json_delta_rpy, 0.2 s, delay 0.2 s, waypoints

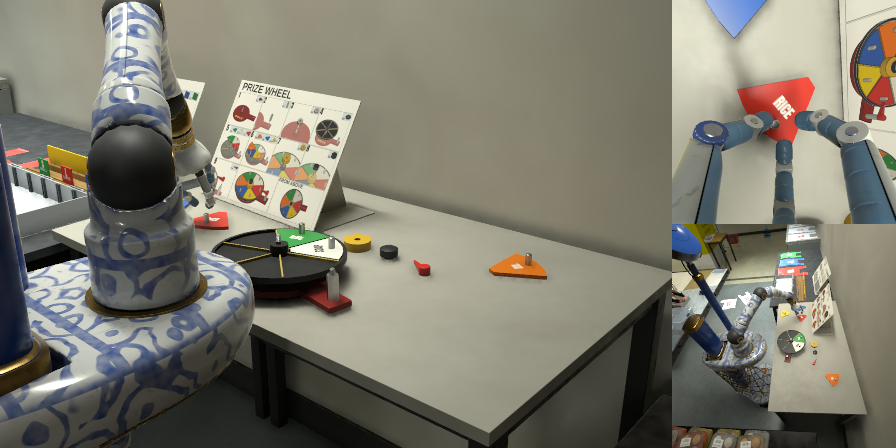R 507 468 64, 36 10 -93, 69 -70 19, 26, tips 0 -21 147, 18 10 147, -18 11 147. Base. Camera -428 -812 576, 68 64 -35, 68 -73 -2

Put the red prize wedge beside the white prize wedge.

{"arm": {"position": {"x": -1.6, "y": -4.2, "z": -28.0}, "rotation": {"roll": 0.2, "pitch": 0.0, "yaw": -0.1}, "thumb": {"thumb_x": 0.0, "thumb_y": -0.1, "thumb_z": 0.0}, "index": {"index_x": 0.8, "index_y": 0.9, "index_z": -0.3}, "middle": {"middle_x": -0.1, "middle_y": 0.0, "middle_z": 0.0}}, "base": {"forward": 0.1, "left": 0.0, "turn_left": 0.0}}
